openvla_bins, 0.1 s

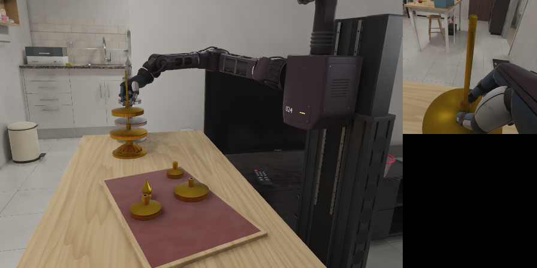R -262 -110 1050, -2 94 -33, -100 -2 0, 5, tips 12 27 104, 13 51 105, 6 38 53, -8 35 48, -18 35 43. Base. Camera 372, 2 -96 -27

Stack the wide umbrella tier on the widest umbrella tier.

128 134 130 128 128 128 0 128 128 128 128 128 128 128 128 128 128 128 128 128 128 128 128 128 128
